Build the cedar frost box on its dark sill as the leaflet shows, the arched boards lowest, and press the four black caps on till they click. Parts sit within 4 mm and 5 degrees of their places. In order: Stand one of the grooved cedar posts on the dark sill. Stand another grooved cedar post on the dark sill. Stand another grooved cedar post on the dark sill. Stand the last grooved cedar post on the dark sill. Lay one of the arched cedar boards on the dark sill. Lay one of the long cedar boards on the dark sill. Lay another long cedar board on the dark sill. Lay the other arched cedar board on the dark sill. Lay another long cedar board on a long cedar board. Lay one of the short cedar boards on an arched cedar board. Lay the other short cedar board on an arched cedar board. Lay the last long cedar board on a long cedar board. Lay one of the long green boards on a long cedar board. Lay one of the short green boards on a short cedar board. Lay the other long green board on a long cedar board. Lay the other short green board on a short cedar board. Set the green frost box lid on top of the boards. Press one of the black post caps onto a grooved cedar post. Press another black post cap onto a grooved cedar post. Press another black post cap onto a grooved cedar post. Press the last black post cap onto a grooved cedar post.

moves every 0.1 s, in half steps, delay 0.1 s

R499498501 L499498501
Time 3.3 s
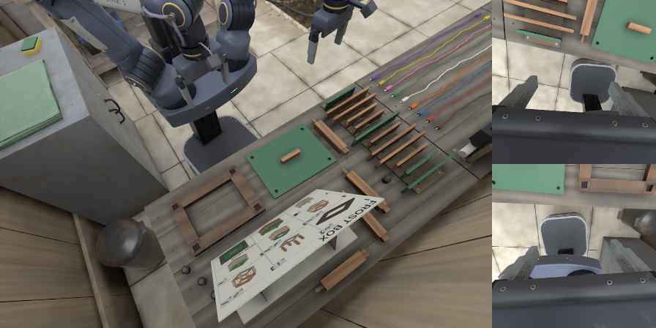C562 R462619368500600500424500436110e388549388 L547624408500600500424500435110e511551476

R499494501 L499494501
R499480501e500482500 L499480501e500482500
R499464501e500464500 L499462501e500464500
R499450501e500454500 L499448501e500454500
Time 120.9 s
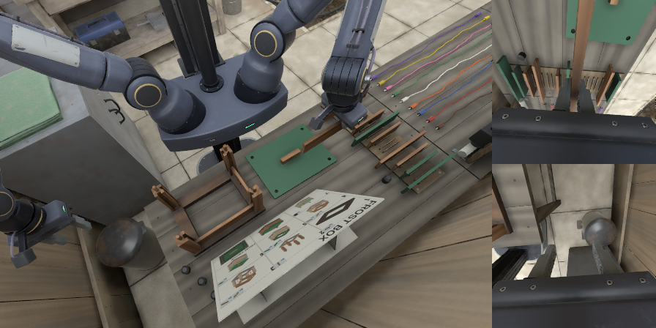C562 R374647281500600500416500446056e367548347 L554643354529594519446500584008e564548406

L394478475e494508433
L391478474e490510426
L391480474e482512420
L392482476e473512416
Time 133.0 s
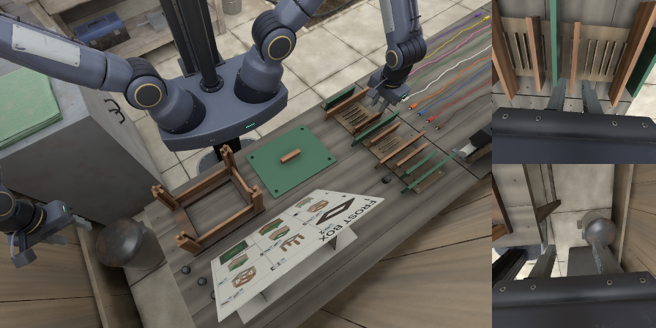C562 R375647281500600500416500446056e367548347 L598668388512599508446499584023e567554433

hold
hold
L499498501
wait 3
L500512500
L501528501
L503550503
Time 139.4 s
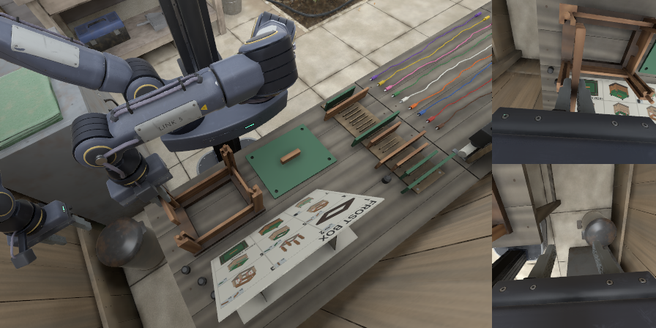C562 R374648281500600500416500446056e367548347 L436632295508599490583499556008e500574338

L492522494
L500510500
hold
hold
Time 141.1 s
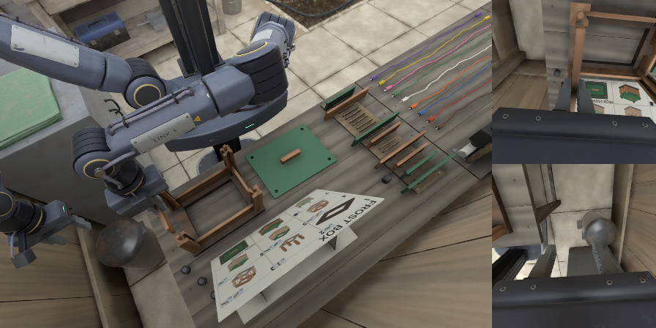C562 R374647281500600500416500446056e367548347 L433638292507599488584500554008e498577337

L503510503
L503510503
L500510503
L500510503
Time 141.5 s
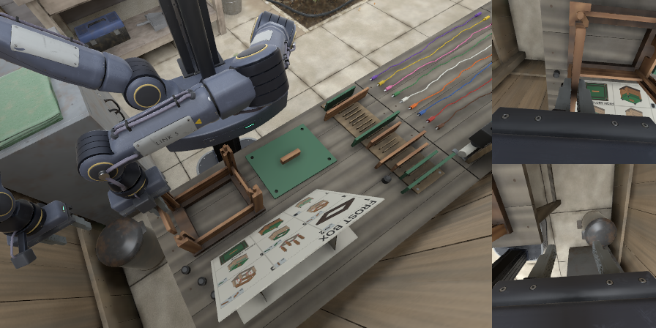C562 R374647281500600500416500446056e367548347 L433640292507599488584500554008e498578337

L500508503
L501508504
L501510504
L501510501
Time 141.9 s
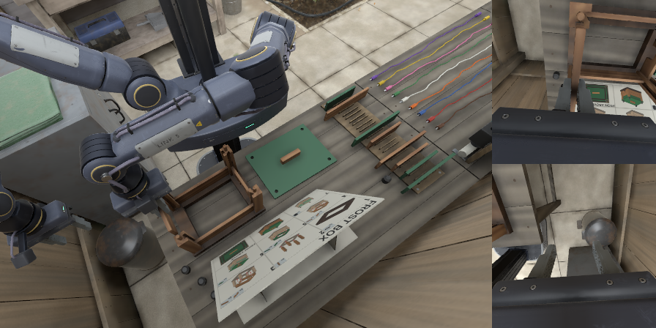C562 R374647281500600500416500446056e367548347 L433642292507599488584500554008e498579337

L501510501
L500508503
L501510504
L501510504
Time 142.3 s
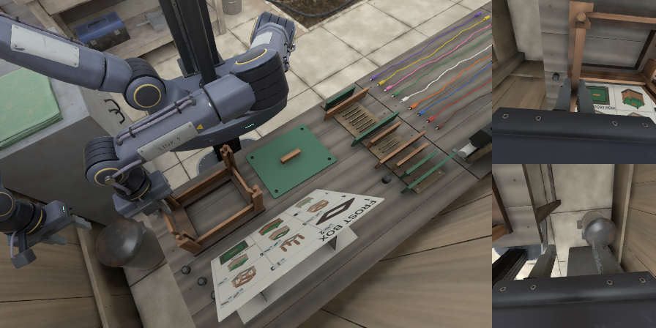C562 R374647281500600500416500446056e367548347 L433645292507599488584500554008e498580336

L503510503
L501508501
L500508503
L500504503
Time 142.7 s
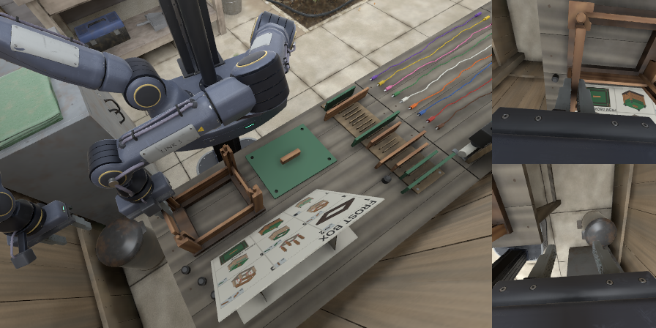C562 R374647281500600500416500446056e367548347 L433647292507599488584500554008e498581336

hold
hold
L503508503
L503522503
L500540503
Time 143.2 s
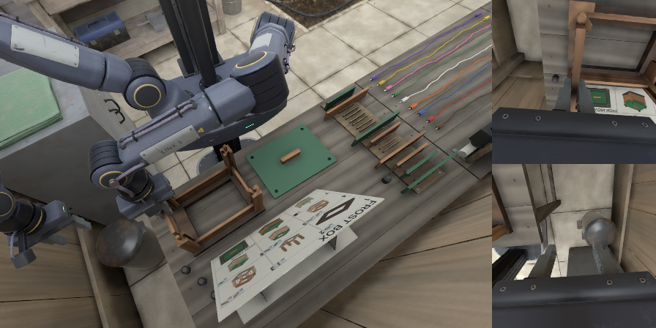C562 R374647281500600500416500446056e367548347 L433648292507599488584500554008e498581336

L500554503e498532489
L501564504e499538487
L501566504
L500566503
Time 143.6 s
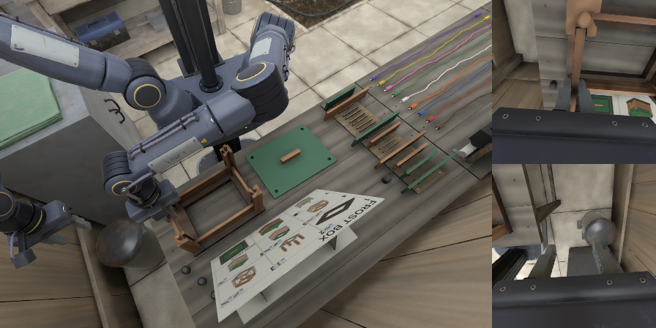C562 R374648281500600500416500446056e367548347 L433659292507599488584500554008e498587334

L500566503
L500566503
L501560501
L501548501
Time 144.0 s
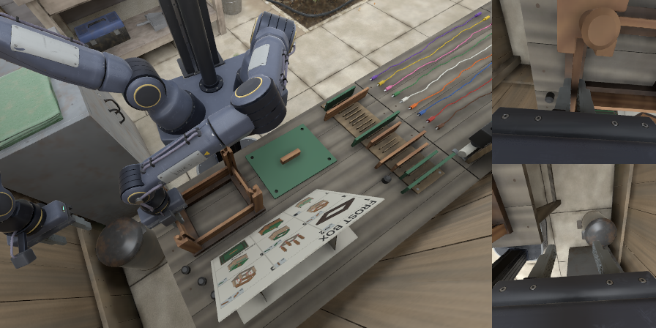C562 R374647281500600500416500446056e367548347 L433673293507599488584500554008e497593332

L503538503e497530494
L501524504
L501512504
hold
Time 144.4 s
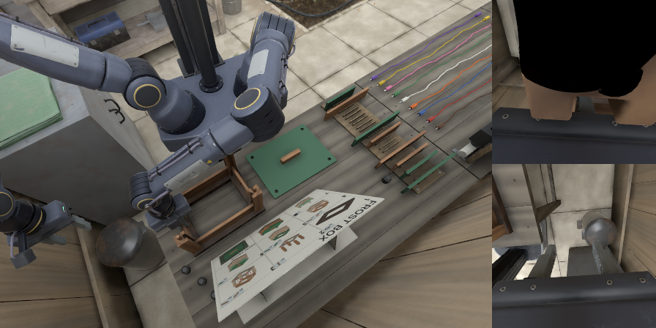C562 R374647281500600500416500446056e367548347 L433682292507599488584500554008e496598331

hold
hold
L498498504500500500516
hold
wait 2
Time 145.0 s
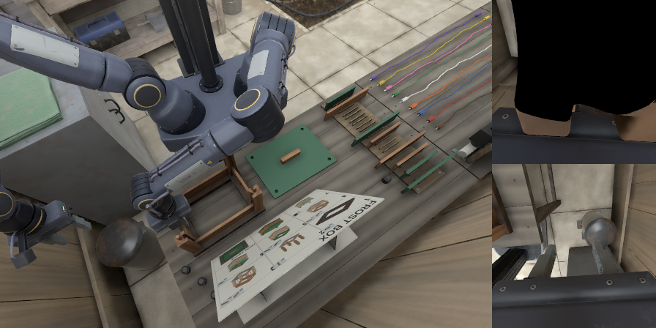C562 R374647281500600500416500446056e367548347 L433682292507599488584500554013e496599331

hold
hold
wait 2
L501482501
L501462501
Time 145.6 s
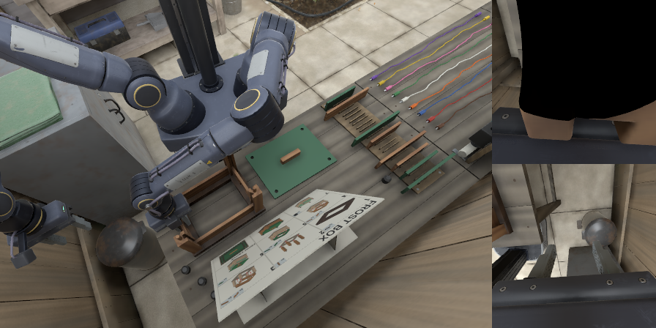C562 R374647281500600500416500446056e367548347 L433682293507599488584500554024e496599331

L503434503
L504414504500498500500
L511398506500490500500
L522398512500482497500e518448514
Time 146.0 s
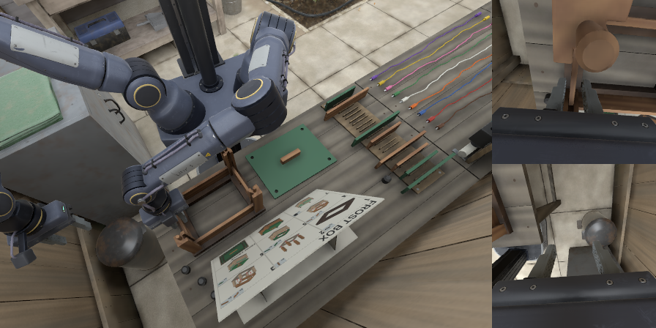C562 R374648281500600500416500446056e367548347 L433670293507599488584501555024e498591332

L543406521500474494500e532450514
L562422527500468494500
L582436534499466496500
L591448539499468496500
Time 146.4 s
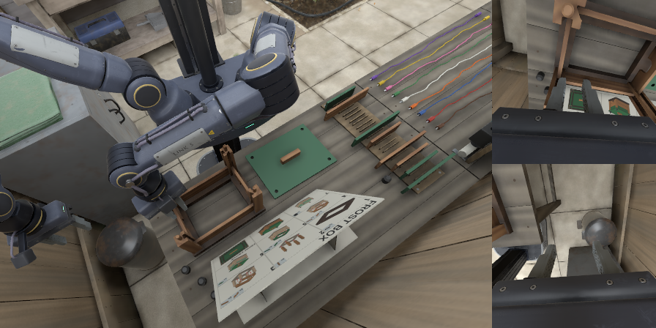C562 R374648281500600500416500446056e367548347 L441651296512599490573499568024e505580335

L601460541500472494500
L607468541500474494500e583460533
L608476542502474496500e586468536
L610480544500476497500e585468544
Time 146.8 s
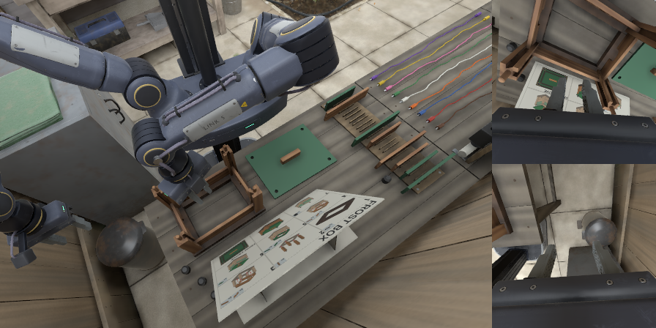C562 R374647281500600500416500446056e367548347 L461642303517598491558497582024e521569342

L608486542500478497500e580468549
L610488544500478497500e576472555
L608490542502478496500e572474559
L608494542500480494500e568476563
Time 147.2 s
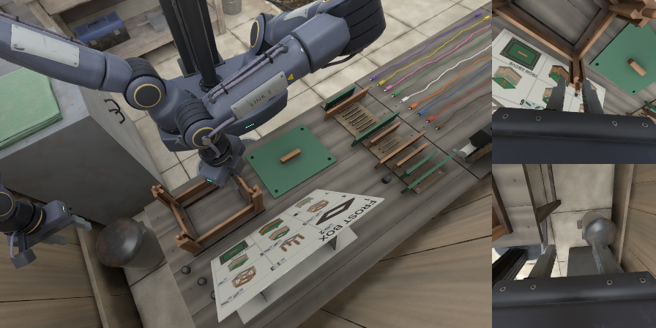C562 R374647281500600500416500446056e367548347 L484639311519598494543497590024e539562352

L608496542499482496500e563476567
L608498542500482497500e560478573
L608500542500482497500e553480576
L610502541500480497500e547482579
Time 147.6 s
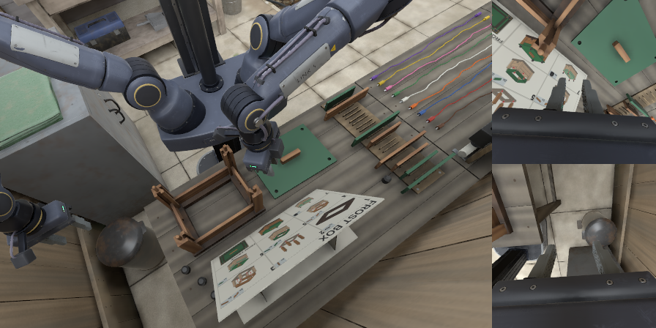C562 R374647281500600500416500446056e367548347 L506638319523597497530496595024e553557366

L607502541500482497500e538482578
L608504542500482497500e531482580
L610506544500482497500e526484579
L608506542500480497500e519486575
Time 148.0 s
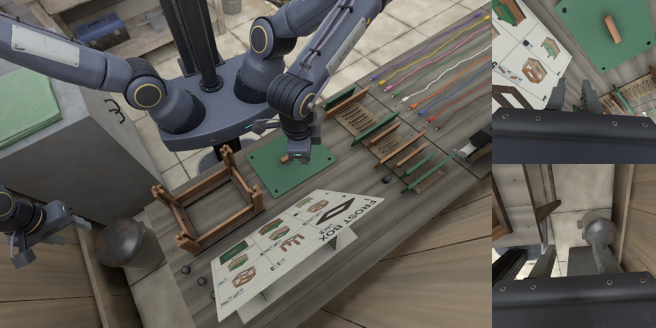C562 R374647281500600500416500446056e367548347 L529639327524597500517496598024e562553383

L607508541499480496500e513488569
L608510542499482496500
L608510542499482496500
L606510540500482497500
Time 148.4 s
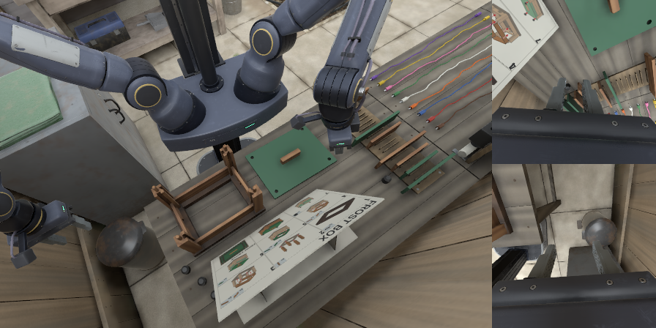C562 R374647281500600500416500446056e367548347 L552641335526596503503496600024e565550398

L607514541500480497500
L607516541500480497500e511506536
L607516541499480496500e514510530
L605518542499478496500e514512525
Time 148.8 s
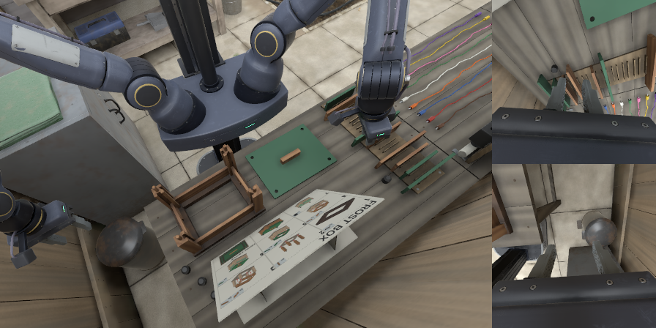C562 R374647281500600500416500446056e367548347 L574644343527596507489496599024e566550407

L605520542499478496500e516516518
L605524542500476494500e521522514
L603526539500476494500
L603528539499474496500
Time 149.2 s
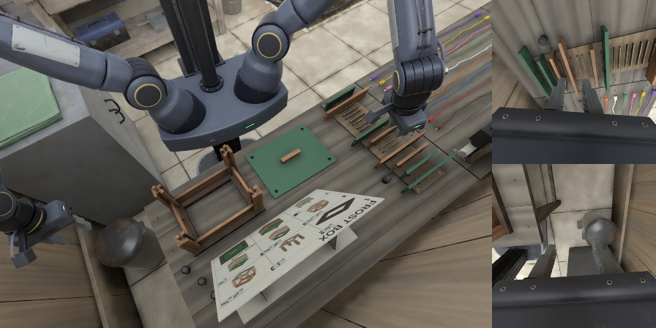C562 R375647281500600500416500446056e367548347 L596649351528595511473497596024e570553412

L598534541499470496500
L594540539499470493500
L576548531500474494500
L555550523499482496500e533544495
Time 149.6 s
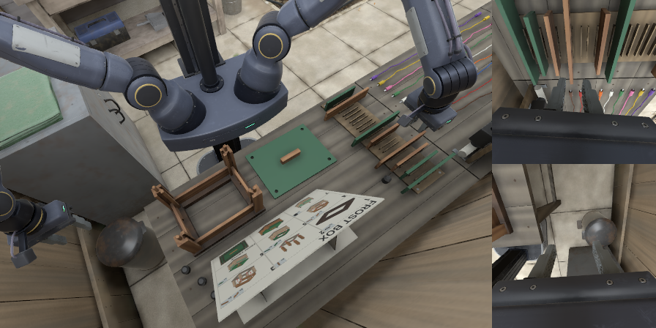C562 R375647281500600500416500446056e367548347 L617656359528594517454498589024e576560412

L532544514499490499500
L512528508499496499500
L503512503
L499502499
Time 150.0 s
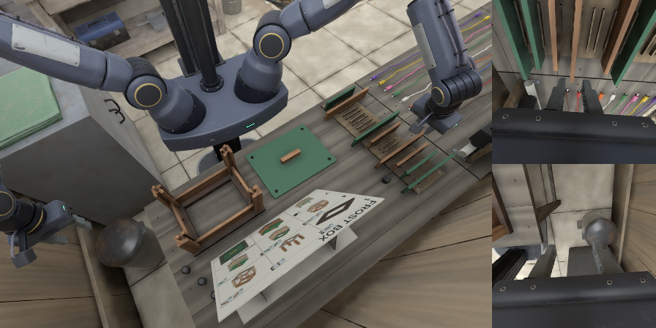C562 R375647281500600500416500446056e367548347 L625665362528594519446499584024e581567411

hold
hold
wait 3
L496500501
hold
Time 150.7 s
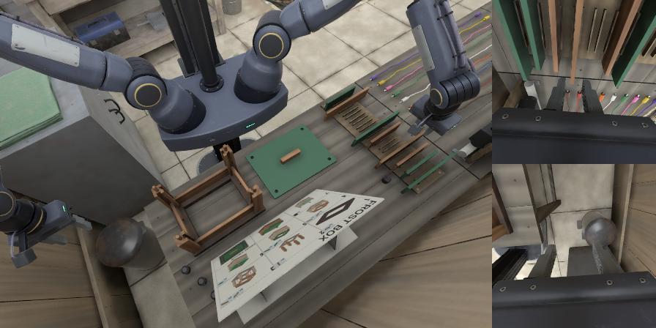C562 R375647281500600500416500446056e367548347 L625665362528594519446500584024e581568410

hold
hold
L501514501
L501534501
L503558503
